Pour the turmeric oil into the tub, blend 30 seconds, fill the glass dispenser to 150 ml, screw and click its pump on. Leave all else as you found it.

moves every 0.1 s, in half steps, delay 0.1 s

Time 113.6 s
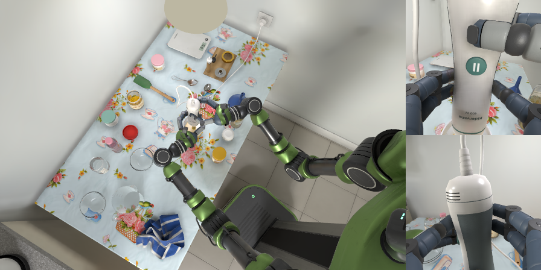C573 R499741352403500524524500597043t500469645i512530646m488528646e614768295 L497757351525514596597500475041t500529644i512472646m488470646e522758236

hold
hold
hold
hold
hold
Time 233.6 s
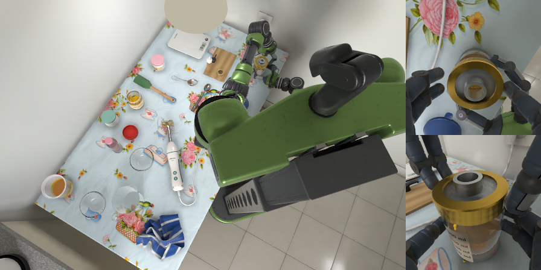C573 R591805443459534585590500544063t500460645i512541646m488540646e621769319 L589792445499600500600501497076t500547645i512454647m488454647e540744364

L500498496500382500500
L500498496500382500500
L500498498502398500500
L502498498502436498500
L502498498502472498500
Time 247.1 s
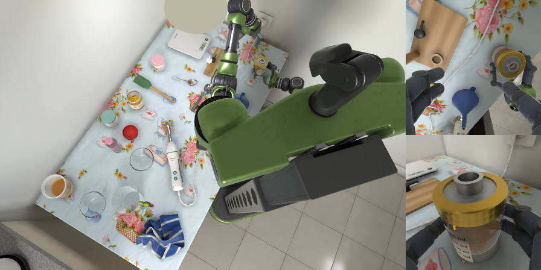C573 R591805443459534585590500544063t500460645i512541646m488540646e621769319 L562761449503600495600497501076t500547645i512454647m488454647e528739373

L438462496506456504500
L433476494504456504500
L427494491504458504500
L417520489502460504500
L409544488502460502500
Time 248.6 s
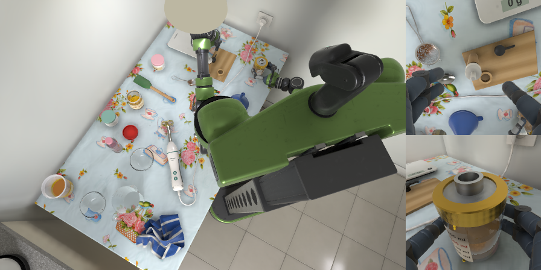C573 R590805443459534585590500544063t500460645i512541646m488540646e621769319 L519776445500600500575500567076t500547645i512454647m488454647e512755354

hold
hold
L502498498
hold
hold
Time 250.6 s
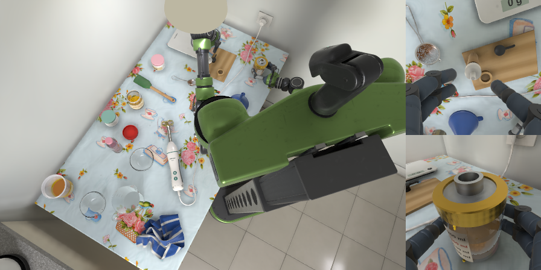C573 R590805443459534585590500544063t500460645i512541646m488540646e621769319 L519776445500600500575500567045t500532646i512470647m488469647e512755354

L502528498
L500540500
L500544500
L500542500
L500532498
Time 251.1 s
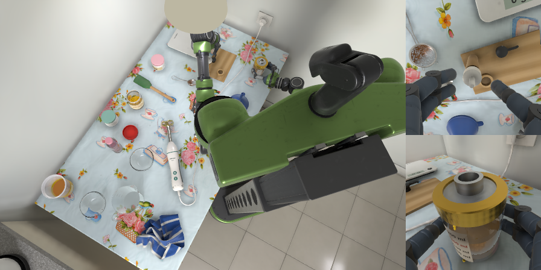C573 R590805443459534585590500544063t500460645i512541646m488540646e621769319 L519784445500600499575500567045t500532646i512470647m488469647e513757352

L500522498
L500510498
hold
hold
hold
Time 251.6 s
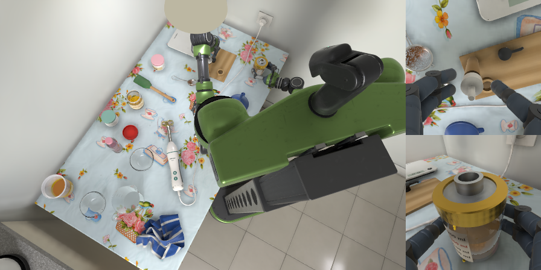C573 R590805443459534585590500544063t500460645i512541646m488540646e621769319 L519787445500600500575500567045t500532646i512470647m488469647e513757351

Lt500495500i500506500m500505500
hold
Lt500494500i500506500m500505500
Lt500494500i500506500m500505500
Lt500494500i500506500m500505500
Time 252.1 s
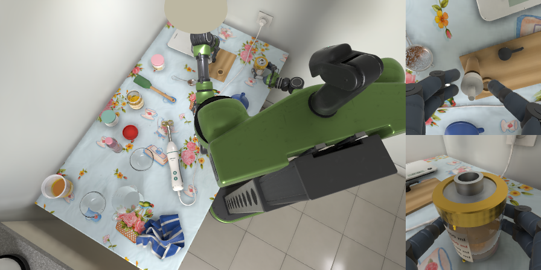C573 R590805443459534585590500544063t500460645i512541646m488540646e621769319 L519787445500600500575500567034t500526646i512476647m488474647e513757351

Lt500494500i500506500m500505500
Lt500494500i500506500m500505500
Lt500494500i500506500m500505500
Lt500500499i500501500m500505500
Lt500496498i500504498m500503499
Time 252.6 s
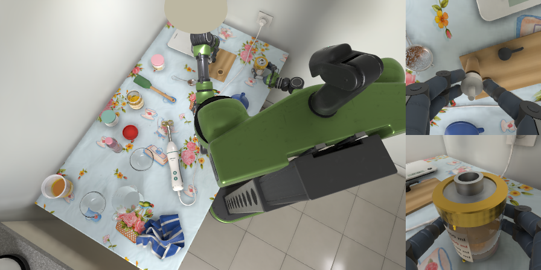C573 R590805443459534585590500544063t500460645i512541646m488540646e621769319 L519787445500600500575500567022t500520646i512482648m488480647e513757351

Lt500492497i500506497m500504498
Lt500490497i500507498m500505498
Lt500492498i500505499m500504499
L500494498t500493498
L500484498i500506498m500505498
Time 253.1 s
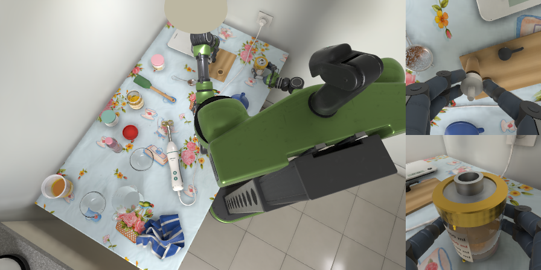C573 R590805443459534585590500544063t500460645i512541646m488540646e621769319 L519787445500600500575500567021t500519645i512482647m488480647e513757351

L500468498
L500448500
L502428500
L502412498
L504402498500502500500i500507498
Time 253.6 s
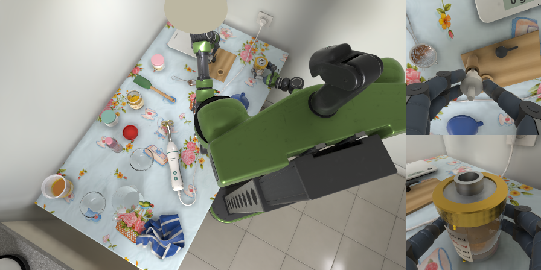C573 R590805443459534585590500544063t500460645i512541646m488540646e621769319 L519777445500600500575500567021t500519645i512482647m488480647e512755355

L516404497500506500500
L534416498500510500500t500493498
L560436498500518500500m500506498
L586456498500526500500
L606472499500534500500t500492497
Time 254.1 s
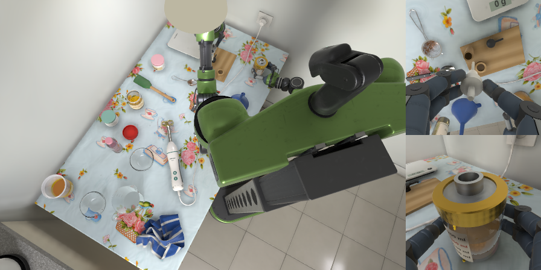C573 R590805443459534585590500543063t500460645i512541646m488540646e621769319 L526759445500600500580500560021t500519645i512482647m488480646e516750362

L618482498500538500500
L624486498500540500500i500508497
L624488498500540498500m500507498
L624488498500540498500
L624488498500540498500
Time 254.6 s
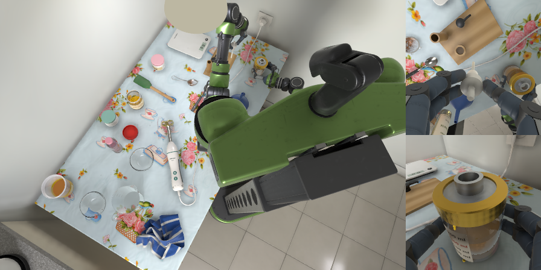C573 R591805443459534585590500543063t500460645i512541646m488540646e621769319 L553755445500600500594500534020t500519645i512482647m488481646e527745367

L624488498500538500500t500491497
L624488498500538500500
L616490498500536498500
L602498497500534498500
L580508497500526498500
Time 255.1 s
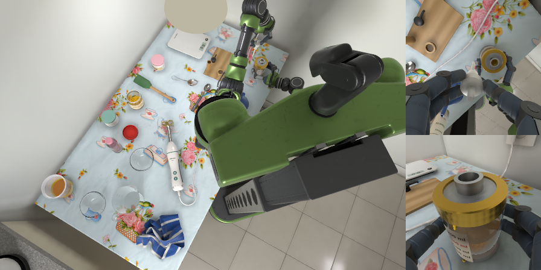C573 R591805443459534585590500543063t500460645i512541646m488540646e621769319 L582754445500600499600500503020t500519645i512482647m488481646e540737372

L554516496502518500500
L530518498502510500500
L512518499
L504512498500502498500
hold
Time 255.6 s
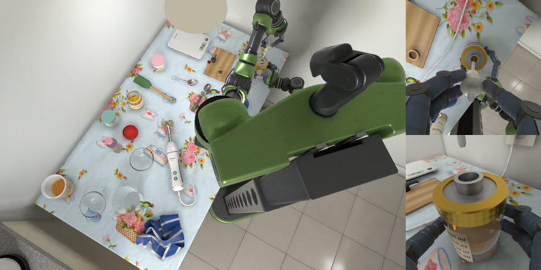C573 R591805443459534585590500543063t500460645i512541646m488540646e621769319 L590757445500600500600500494020t500519645i512482647m488481646e544735372

hold
hold
hold
hold
L496500498
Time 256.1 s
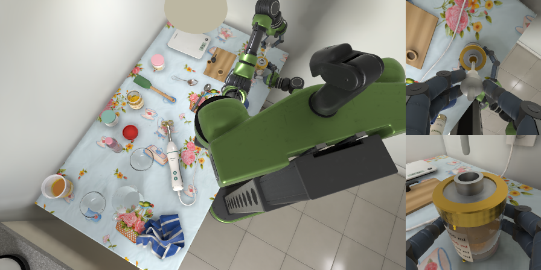C573 R591805443459534585590500544063t500460645i512541646m488540646e621769319 L590758445500600500600500494020t500519645i512482647m488481646e543735372

hold
hold
L498498496
hold
hold
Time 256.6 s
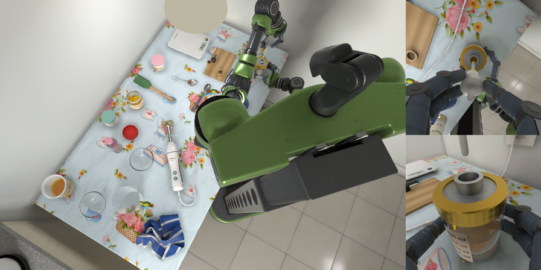C573 R591805443459534585590500544063t500460645i512541646m488540646e621769319 L590758445500600500600500494020t500519645i512482647m488481646e543735372

hold
L500500498
L500504498
L502514498
L502524496
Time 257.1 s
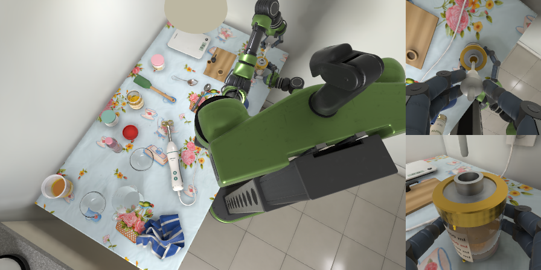C573 R591805443459534585590500544063t500460645i512541646m488540646e621769319 L590759445500600500600500494020t500519645i512482647m488481646e543735372

L502538496
L502550498
L500560498
L500562498
L498560498
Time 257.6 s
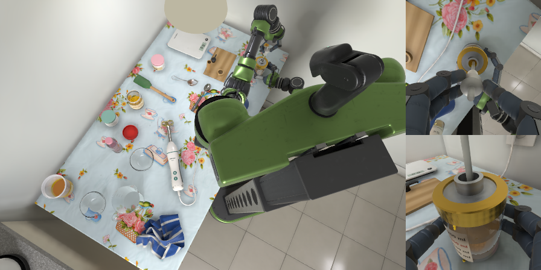C573 R591805443459534585590500544063t500460645i512541646m488540646e621769319 L590770445500600499600500494020t500519645i512482647m488481646e542739369

L498550498
L498544498
L500538496
L500532498
L500528498
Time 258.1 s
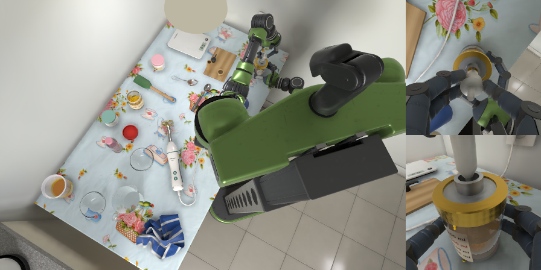C573 R591805443459534585590500544063t500460645i512541646m488540646e621769319 L590780445500600500600500494020t500519645i512482647m488481646e542741367

L498524498
L498522498
L498516498
L500512498
L500508498
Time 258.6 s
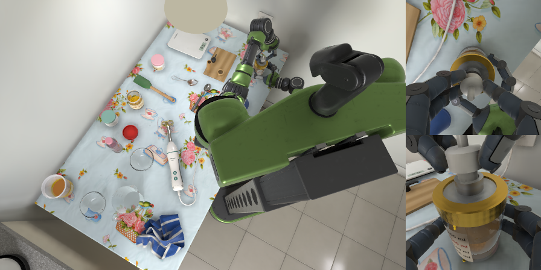C573 R591805443459534585590500544063t500460645i512541646m488540646e621769319 L590785445500600500600500494020t500519645i512482647m488481646e541742367

hold
L498502496
hold
hold
hold
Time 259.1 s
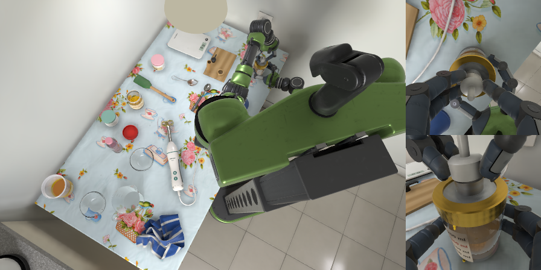C573 R591805443459534585590500543063t500460645i512541646m488540646e621769319 L590786445500600500600500494020t500519645i512482647m488481646e541742366

Lt500496499i500504499m500504499
Lt500499500i500500501m500500501
Lt500501500i500498500m500498500
L500498498t500502500i500497500m500497500
Lt500504499i500496499m500496499
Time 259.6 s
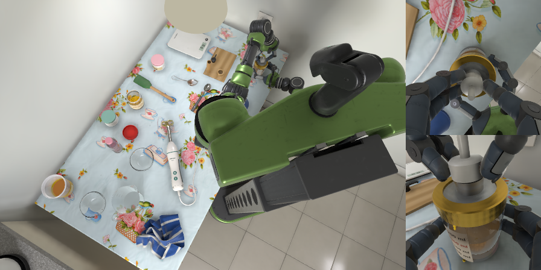C573 R591805443459534585590500543063t500460645i512541646m488540646e621769319 L590786445500600500600500494024t500521646i512481647m488479647e541742366

Lt500508500i500491500m500492500
Lt500508500
Li500494500
hold
hold
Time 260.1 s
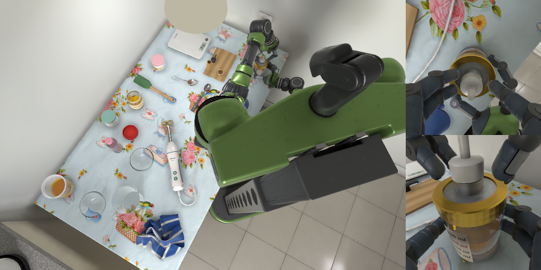C573 R591805443459534585590500544063t500460645i512541646m488540646e621769319 L591786445500600500600500494041t500530645i512472647m488472647e541742367

hold
hold
L498494498
L498488498
L496474496
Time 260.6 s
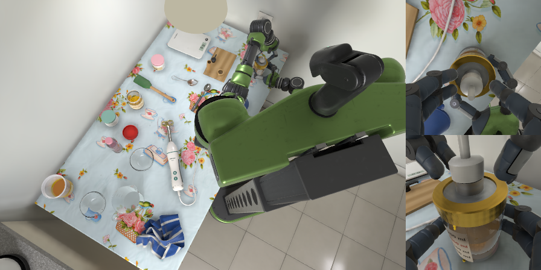C573 R591805443459534585590500544063t500460645i512541646m488540646e621769319 L590786445500600500600500494042t500530645i512471647m488471647e541742367

L492458497
L476442496502498496500
L453432493501498492500
L429440495503494490500
L412458500505488488500
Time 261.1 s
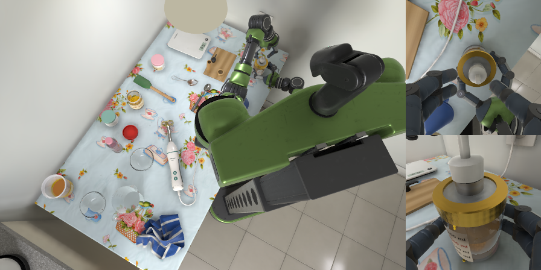C573 R591805443459534585590500544063t500460645i512541646m488540646e621769319 L584774445504600501600496496042t500530645i512471647m488471647e537744366

L404486510509482487500
L405514520515476489500
L408536530518472493500
L408548534514472495500
L404554536506476500500
